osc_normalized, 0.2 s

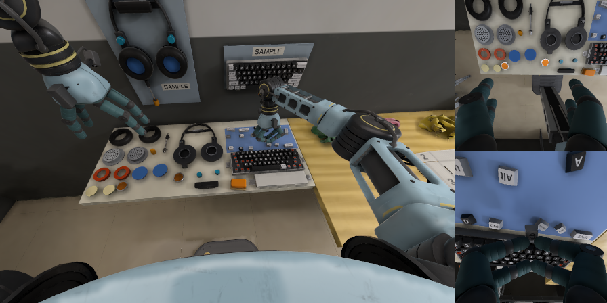R 516 -208 45, -35 -7 -93, 20 -98 0, 5, tips 19 -9 109, 19 12 110, -19 7 108, -19 -7 108. L 396 240 302, 0 0 -100, 0 -100 0, 112, tips 19 66 131, 19 -66 131, -19 -66 131, -19 66 131. Camera 126 -5 557, 57 -5 -82, -8 -100 0

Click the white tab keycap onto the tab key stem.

[-0.078, 0.212, -0.001, -0.010, -0.011, -0.531, 1.00, 0.000, 0.000, 0.000, 0.000, 0.000, 0.000, 0.000, 0.000, 0.000, 0.000, 0.000, 0.000, 0.000, 0.000, 0.000, 0.000, 0.000, 0.000, -1.00, 0.000, 0.000, 0.000, 0.000, 0.000, 0.000, 0.000, 0.000, 0.000, 0.000, 0.000, 0.000]
